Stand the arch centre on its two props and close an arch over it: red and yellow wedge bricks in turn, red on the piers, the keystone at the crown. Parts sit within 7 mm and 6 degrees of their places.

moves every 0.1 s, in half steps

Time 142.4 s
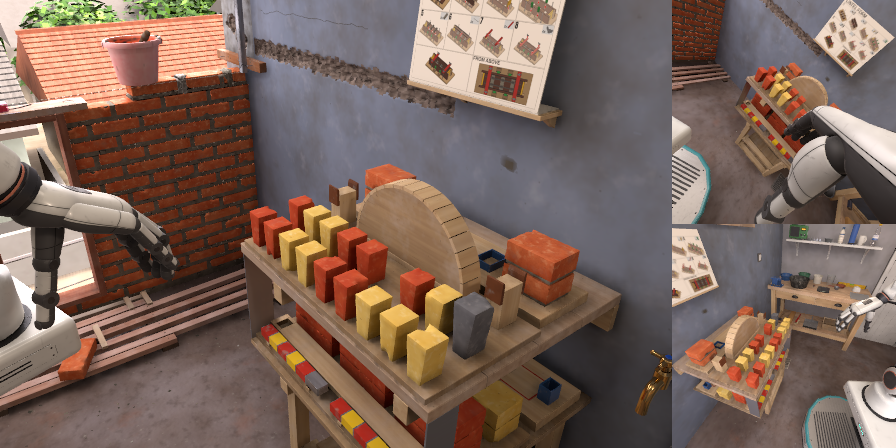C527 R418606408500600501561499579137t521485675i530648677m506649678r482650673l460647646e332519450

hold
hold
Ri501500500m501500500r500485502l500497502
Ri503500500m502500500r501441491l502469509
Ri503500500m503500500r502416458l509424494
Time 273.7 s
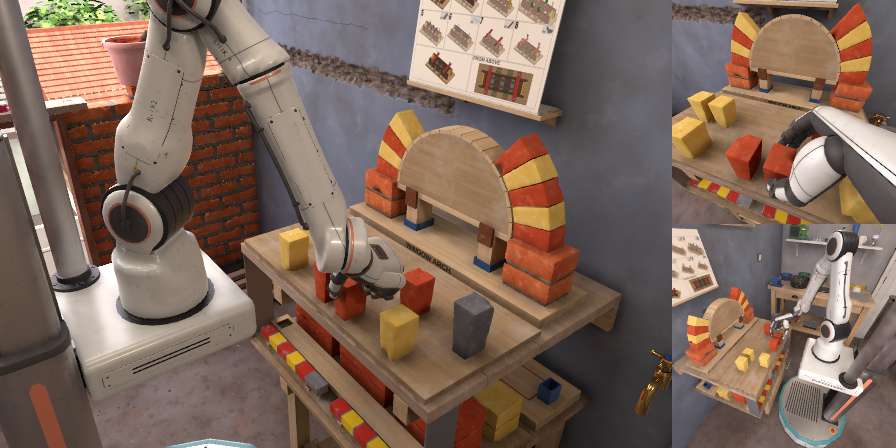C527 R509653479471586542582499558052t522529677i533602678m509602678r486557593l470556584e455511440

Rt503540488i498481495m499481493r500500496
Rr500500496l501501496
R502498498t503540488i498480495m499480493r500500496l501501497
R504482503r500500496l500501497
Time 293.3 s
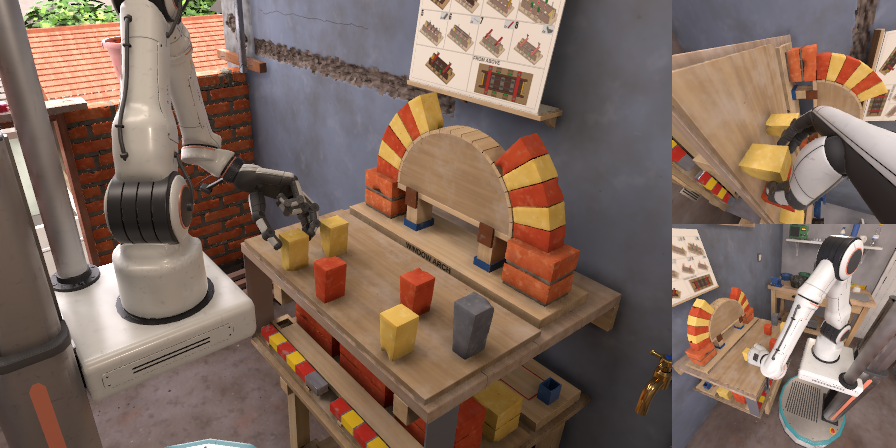C527 R475652526541570441582500557062t521525677i534607678m509608678r486557594l470555584e425514488

R502516498t500511500i500494500m500489500
R500506498t500498500i499500500m500495500
Rt503514497i499493498m500495498r500500498l500501499
Rt504529493i498485497m500488496r500500496l501501496
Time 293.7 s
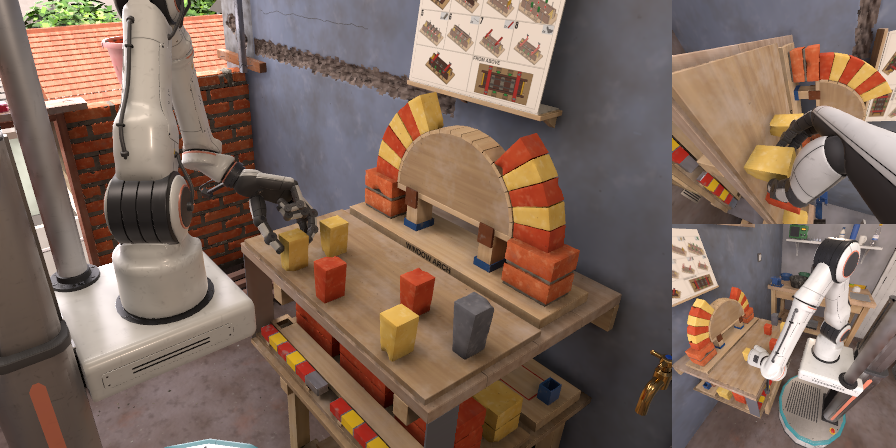C527 R475654526541570442582500557053t520528677i533602678m509602678r486557594l470555584e424515490

Rt505541488i498479495m500483493r500500496
Ri498480495r500500496l501501496
R502498498t505541488i498479495m499481494r500500496l501501497
R504480499r500501496l501501497
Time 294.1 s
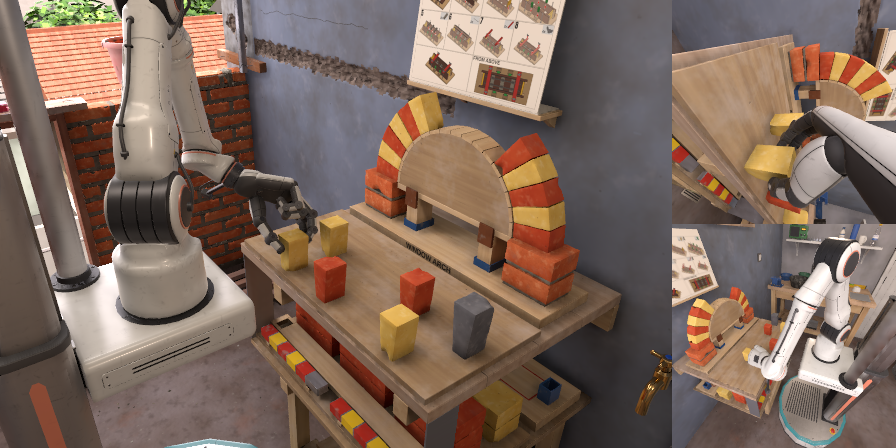C527 R475654526541570442582500557050t521530676i534601678m509601677r486557588l470557579e424515489

R510458500t504539488m499482494r500501496l500501497
R523434498502502502500t503537489i498480495m499483494r500501496l500501497
R537416497503502505500t503535491i498481496m499484495r500501496l500501497
R554412495505502507500t502533491i498482496r500501496l500501497
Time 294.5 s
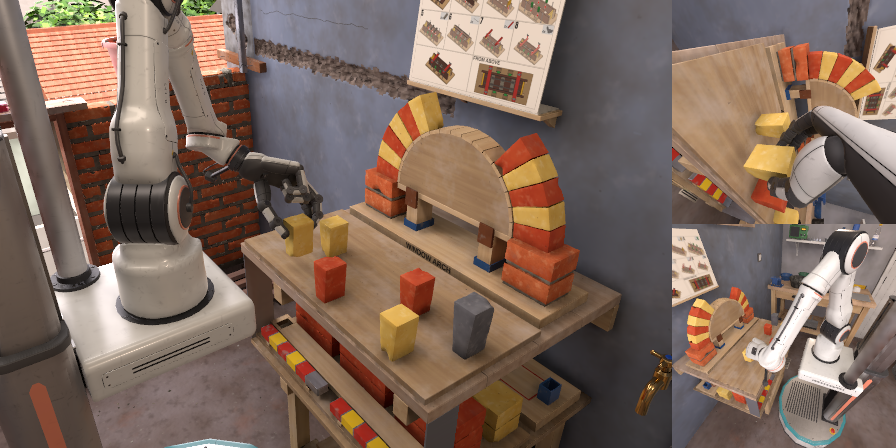C527 R479641526539572442582501557050t521530676i534601678m509601678r486558583l470558575e426510477

R566414495505500507500t502532492m500485495l500501497
R576418495505500507500t502530492i498483496m500486495r499502498
R580422496507502507500t502529493r499502498
R585426495507502505500i498484496
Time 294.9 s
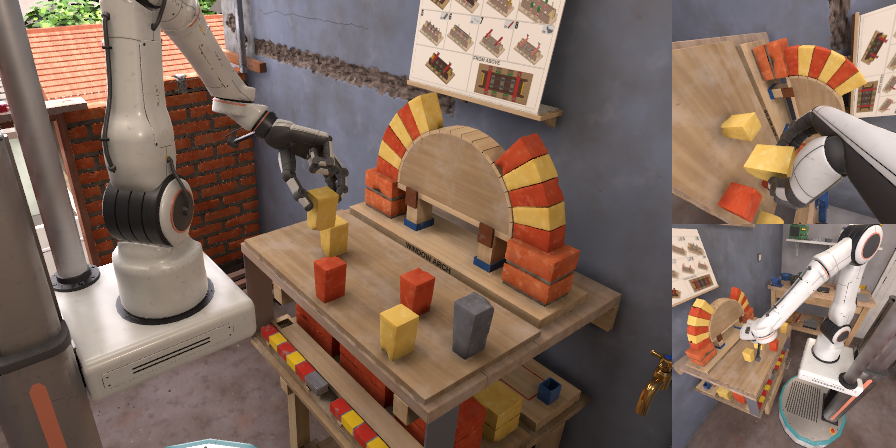C527 R494624525533577445583505556050t521530676i534601678m509601678r486560580l469559572e428506460

R585432495507500505500r500502499
R589432495509500506500t502530493
R589434495509500506500t502531492i498483496
R589434493509500504500
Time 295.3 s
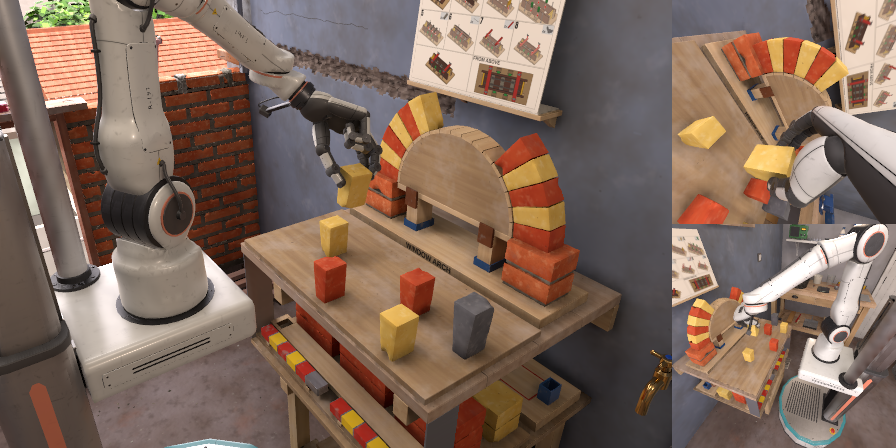C527 R513610524527582450583506556050t521530677i534601678m509601678r486561579l469559572e427505453

R589438493509502504500
R591438494509502504500t502532491m499485495
R591438494509502504500t502533491
R589440491510500502500
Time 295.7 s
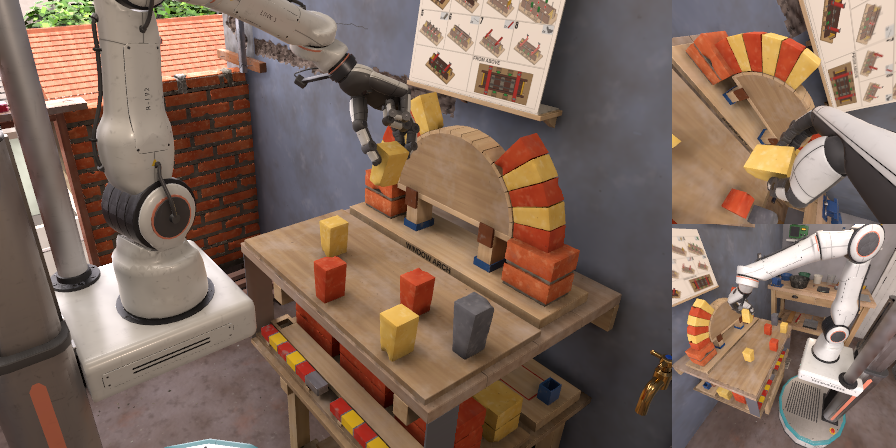C527 R532597523522587455583507555050t521530676i534601678m509601678r486561579l469559572e430505454

R590440489510500502500t502534491i498482496
R592440490510502500500
R592442490510502500500
R592448490510500500500
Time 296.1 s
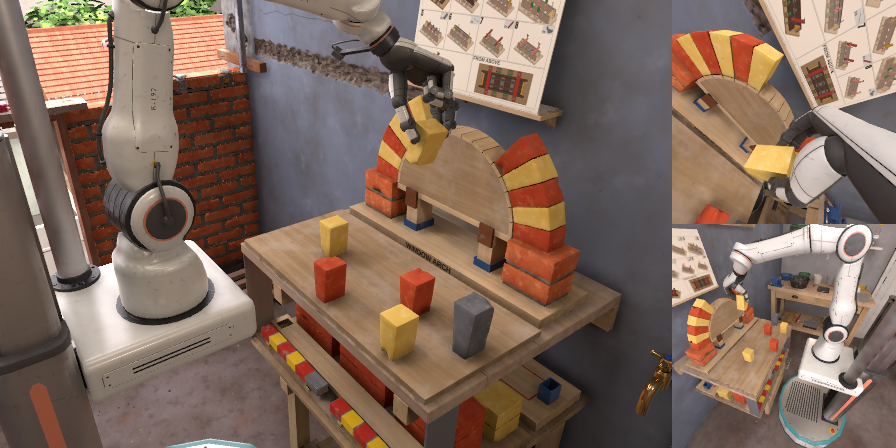C527 R551585522520590461584505554050t521530676i534601678m509601678r486561579l469559572e436506458

R596452489510500500500
R599462493512500502500
R605470496516500503500
R604486500515498505500
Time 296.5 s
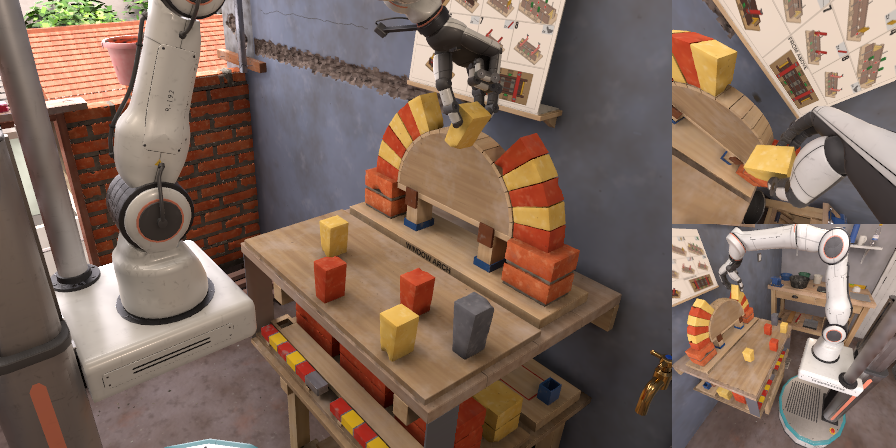C527 R572576521517594469584503555050t521530676i534601678m509601678r486561579l469559572e450510463

R599498504515496505500
R584512507515496505500t502533492
R564518505514496503500
R540518504
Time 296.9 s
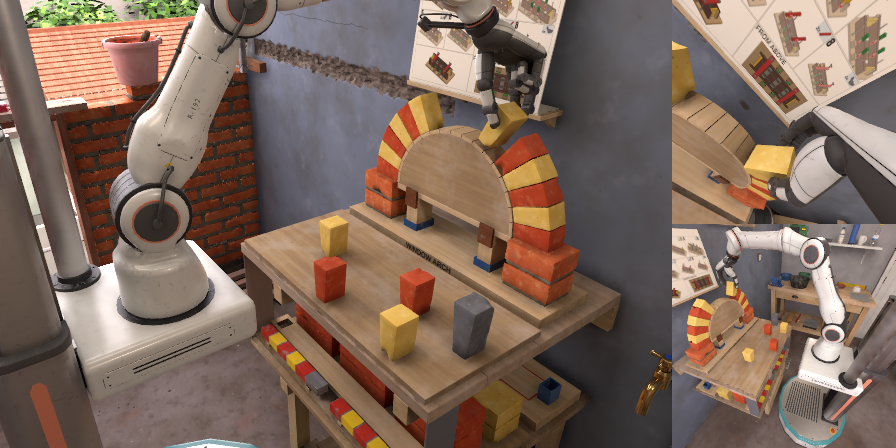C527 R590578523512597479582502557050t520530677i534601678m509601678r486561579l469559572e466517467

R520516500504500499500
R506510501504500499500
Rt503532492i499484496
R498500498
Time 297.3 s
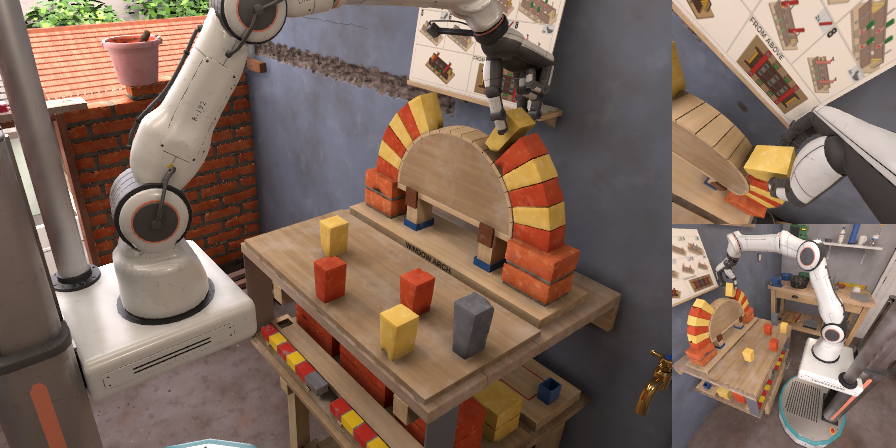C527 R593581523512598482582501558050t520530677i534601678m509601678r486561579l469559572e468519468

hold
R498500498
hold
hold
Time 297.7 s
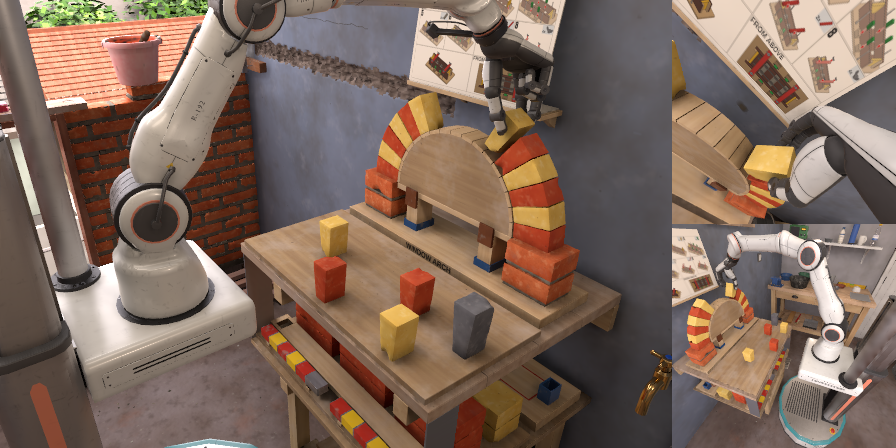C527 R593581523513597482582500558050t520530677i534601678m509601678r486561579l469559572e468519468

hold
hold
R499498496
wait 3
R501504496
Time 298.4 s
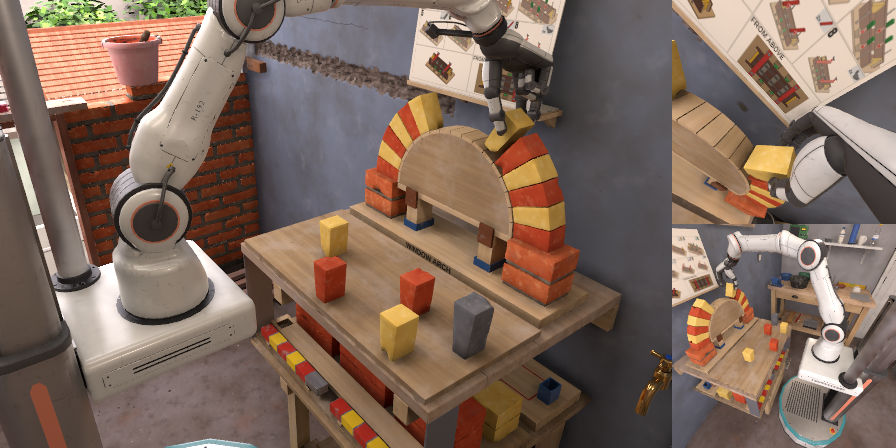C527 R593581523513597482582500558050t520530677i534601678m509601678r486561579l469559572e468518468

R501514494
R504516493
R504512493502500500500
R501506494
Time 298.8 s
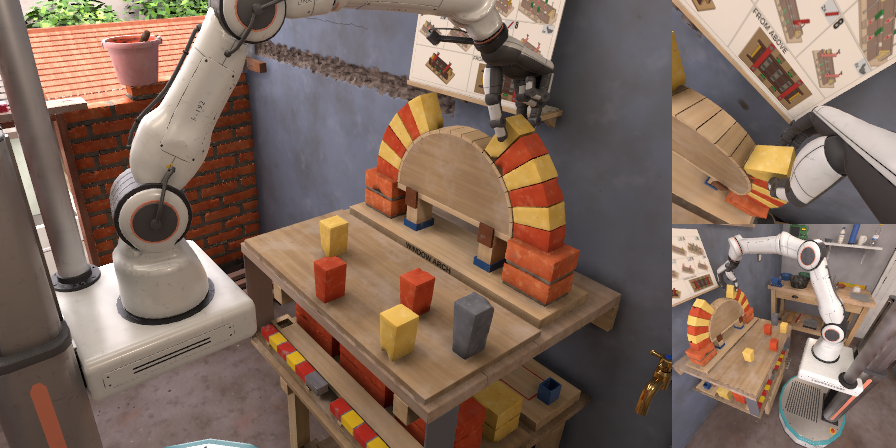C527 R594585522512598482582500558050t520530677i534601678m509601678r486561579l469559572e468519467

R501504496
hold
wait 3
R499502496t503524495i498488498m499489497
Rt501508499i499496499m500496499
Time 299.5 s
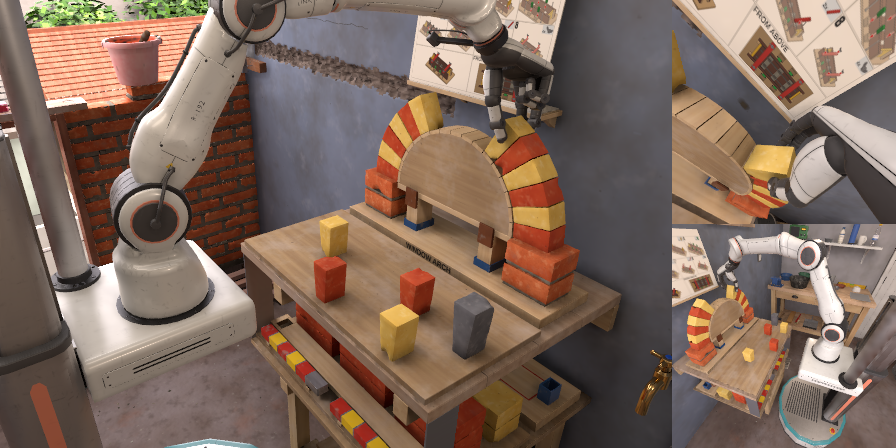C527 R594585522513598482582500558050t521530677i534601678m509601678r486561579l469559572e468519467

Rt500499500i500501500m500501500
Rt500499500m500501500
Rt500498500i500501500m500502500
R501496496t500498500i500502500m500502500
R504478493t500495500i500506500m500505500r500499502l500499502
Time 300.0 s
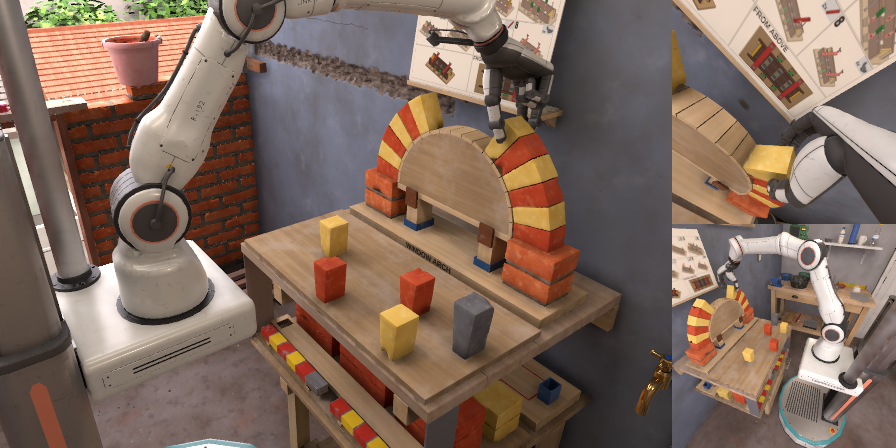C527 R594584522512598482582500558057t521526677i534604678m509604678r486561580l469559572e468519467

R507460487504500499500t500494500i500509500m500507500r500500505
R509448475511502498500i500506500r500499506l501497507
R507446463516502499500t501498500r500495507l501498505
R494458448520502502500r500496506l502497505
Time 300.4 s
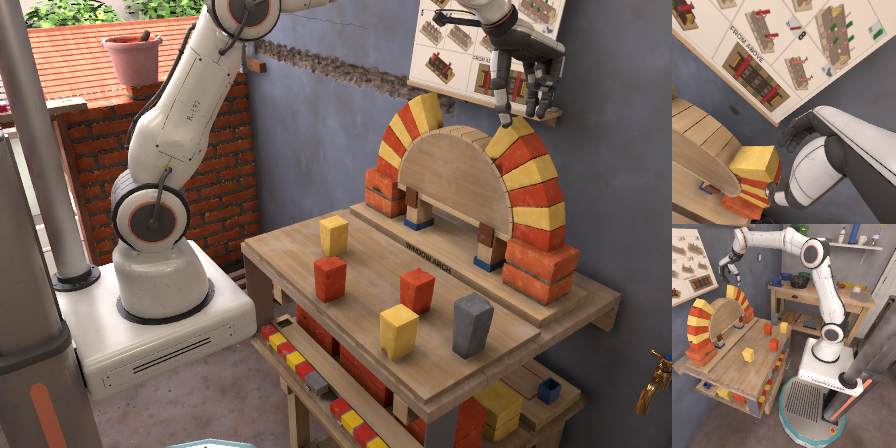C527 R595574517513599491582494557069t521521677i534611678m509611678r486558587l469556579e467517464

R479478433518502504500i499500500r500498506l501498504
R461500419515500507500r500501505
R446518412513500509500r500500503l500500503
R439538416510500510500r500500502
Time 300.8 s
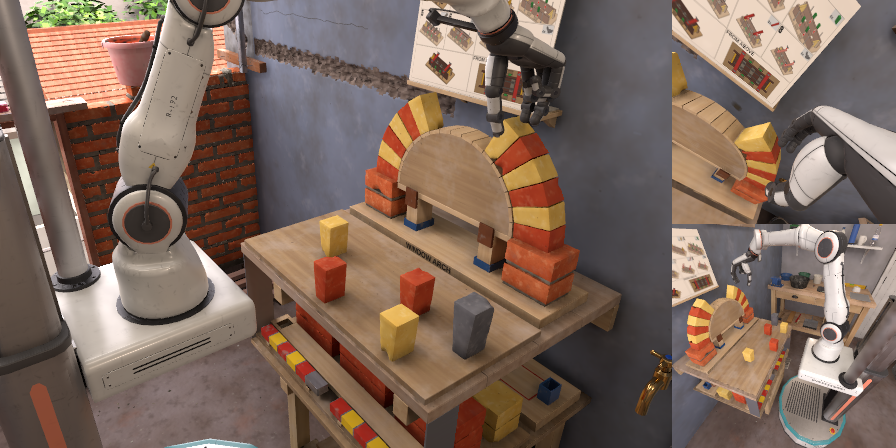C527 R585575501509600502583491556069t521521677i533611678m509611678r486557593l470554583e456511455

R435552428508498512500l500501502
R436568440506496511500
R436580451506496511500
R438590461506498511500
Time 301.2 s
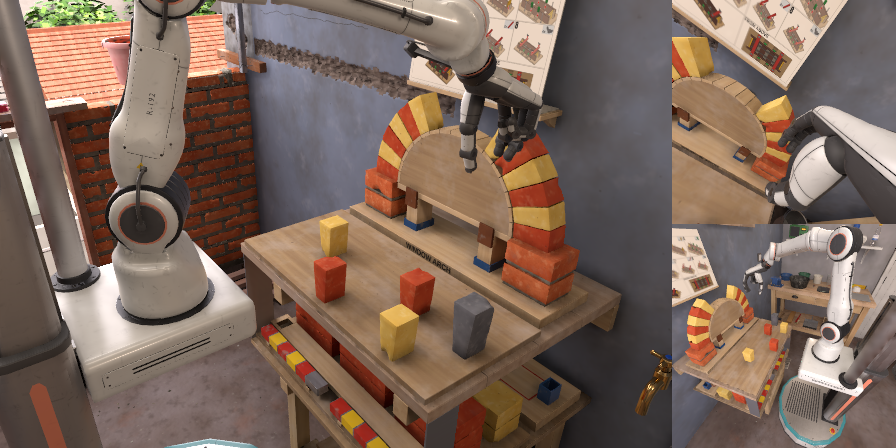C527 R571589490503600508582493557069t521521677i533611678m509611678r486557594l469555584e446508450

R443592470504498509500
R444594474503498507500
R443594478503498507500
R445594479503498507500
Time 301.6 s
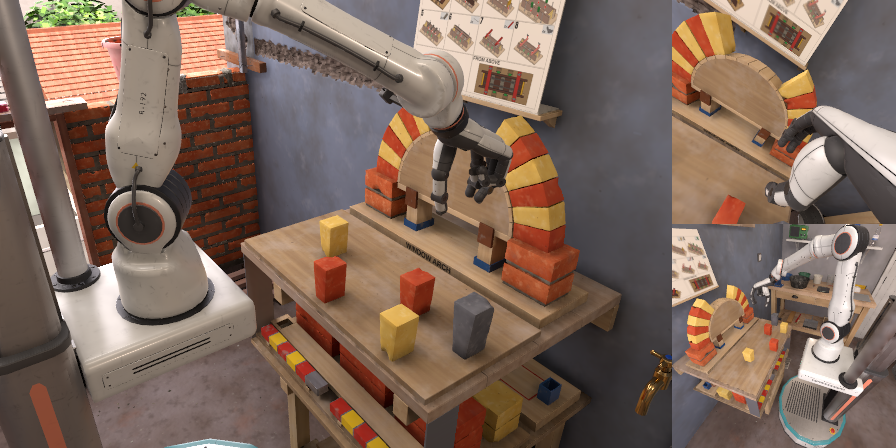C527 R558609485498599511581495558069t522521677i533611678m509611678r486557594l469555584e442507449

R445596481503500507500
R445596481501500506500
R449592482499500506500
R454586485499500506500
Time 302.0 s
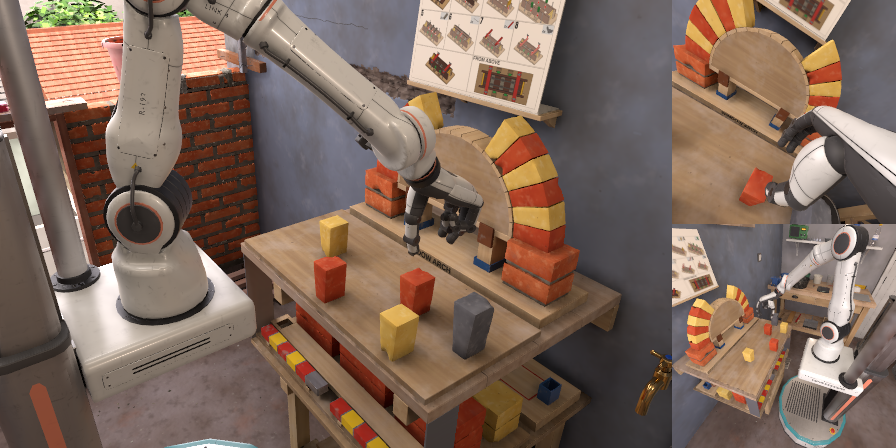C527 R547630482495599512582498558069t522521677i533611678m509611678r486557594l469555584e443507448

R466570487
R479550492499500504500
R491530494
R498514498
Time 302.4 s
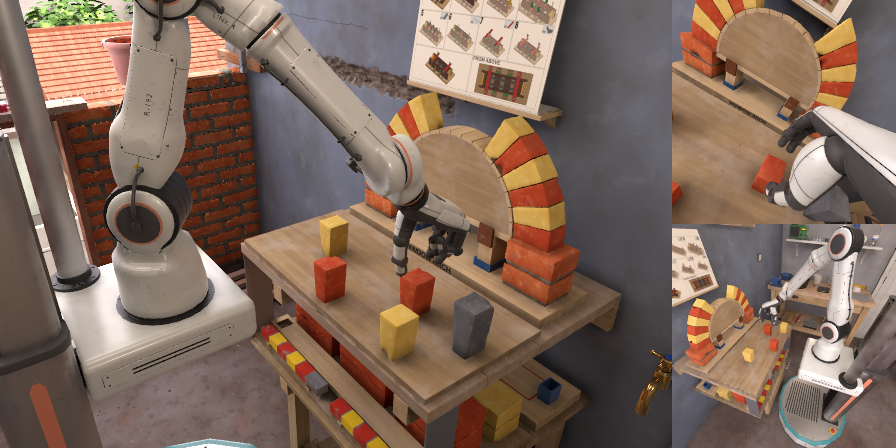C527 R542639480493599512582499558069t522521677i533611678m509611678r486557594l469555584e447508448

R500508498
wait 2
R500500498
hold
R500504498
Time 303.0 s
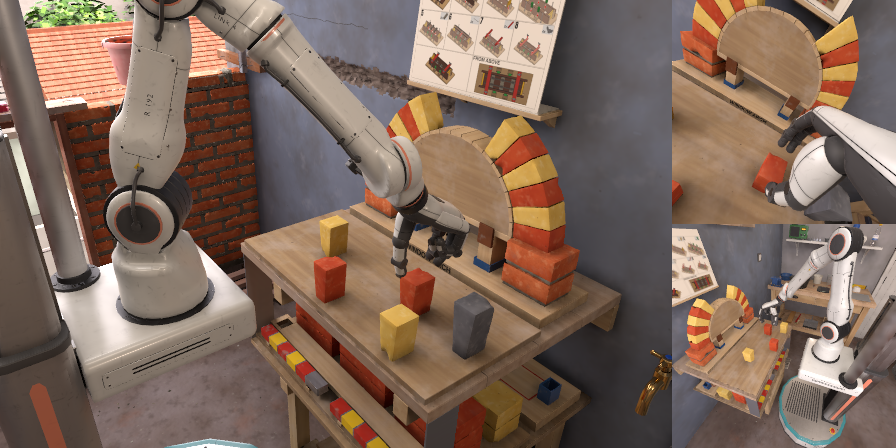C527 R542639480493599511582499558069t522521677i533611678m509611678r486557594l469555584e447508448

R502516498
R502532500
R502548500
R500554500t500503500i500497500m500497500
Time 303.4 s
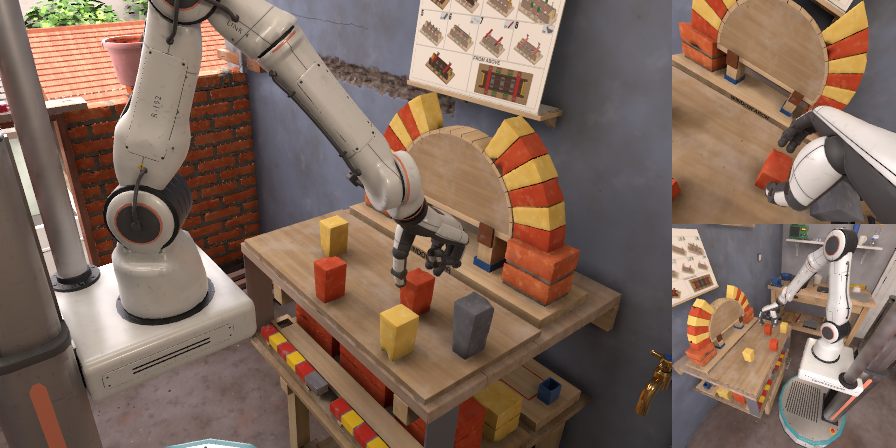C527 R543647481492599511582500558069t522521677i533611678m509611678r486557594l469555584e452509448

R500546500t500509500i500491500m500491500
R500534500t500512500i500488500m500488500
R500518498t500511500i500493500m500494500
Rt500499500i500499500m500499500
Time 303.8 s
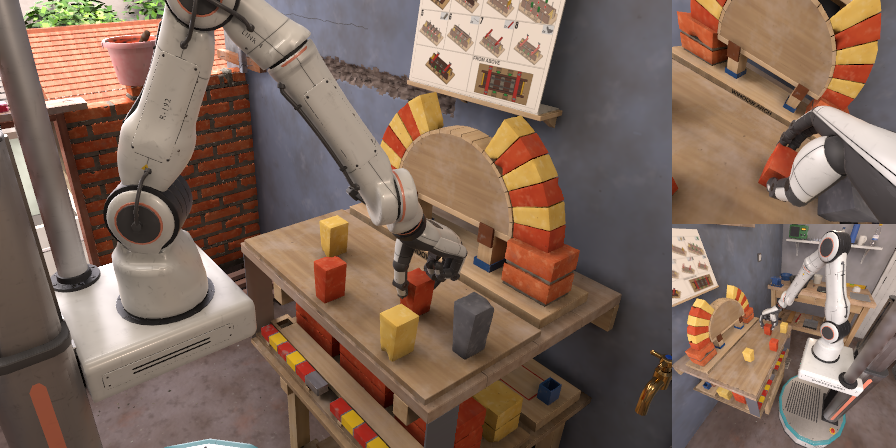C527 R543653481493599512582499558053t522529677i534603679m509603679r486557594l469555584e458511448

Rt501514497i499493498m500494497r500500498l501500499
Rt502528493i499485497m499486495r500500496l501501496
Rt503540488i498480495m499481493r500500496
Rt503538489m499482494r500500496l501501496
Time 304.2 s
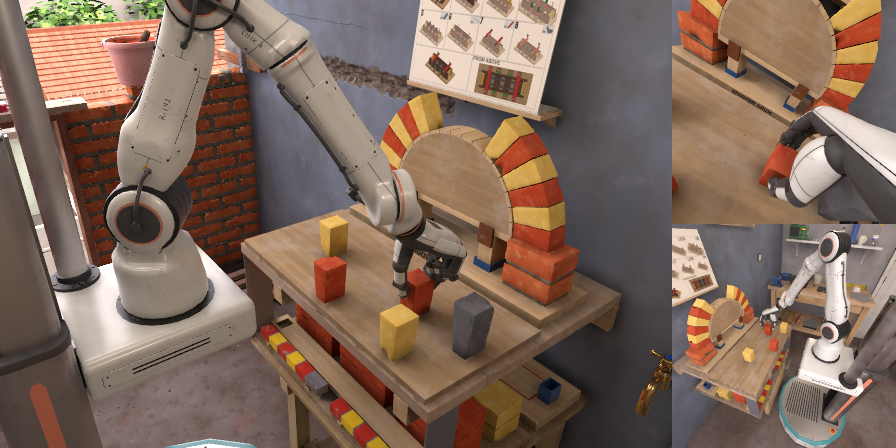C527 R542653481493599512582499558050t521531676i533601678m509602677r486557590l470556581e458511448

R502498500t504539488i498479495m499480494r500500496l501501497
R504482501502500500500r500500496l501501497
R505460505r500501496l500501497
R510434512506500499500t503537489i498480495m500481494r500501496l500501497
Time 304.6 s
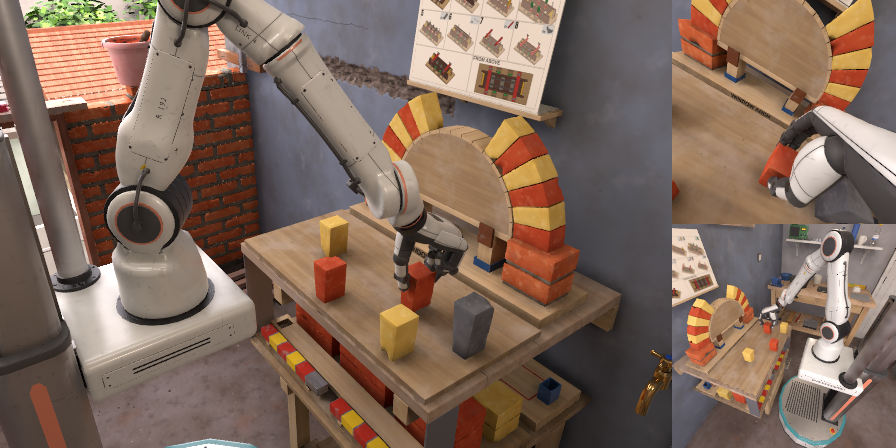C527 R543647482493599513582499558050t521531676i534602678m509602678r486557585l470558577e455510448

R516416522510498500500t503535490i498481495m500482494r499501496l500501497
R522408531514498501500t503534491i498482496r499501496l500501497
R527406538516496503500t503532492i498483496m499483495
R528408542515496507500t503531492m499484495r500502498l500501498
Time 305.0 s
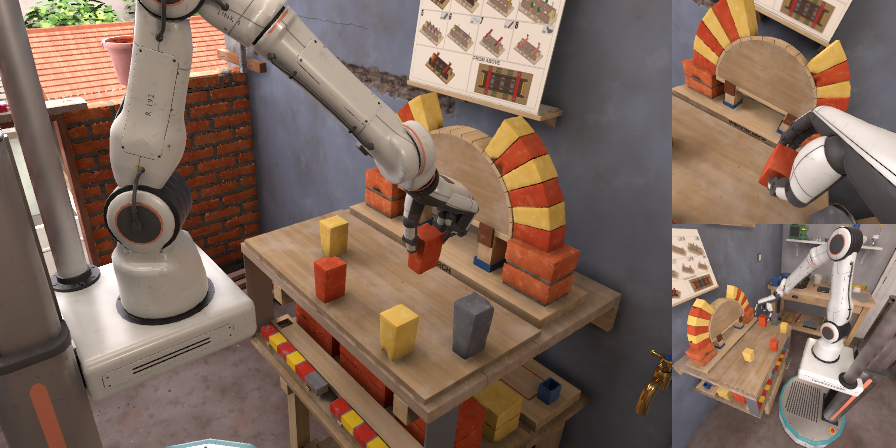C527 R547628490491597522580494559050t521530677i533601678m509601678r486558581l469559573e448508448

R532406545513496509500i498484496
R532408545511496508500t503530492m499485495r500502499
R532410543511496508500r499502499
R530410543508496510500t503531492i499483496m500484495
